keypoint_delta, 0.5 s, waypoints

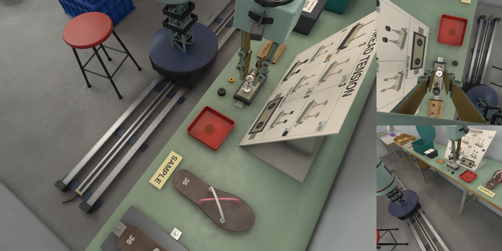R 144 511 426, 0 100 0, -83 0 56, 29. Camera 1381, -6 89 46, 100 7 0

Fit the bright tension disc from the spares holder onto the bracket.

R500508500495500503504500496
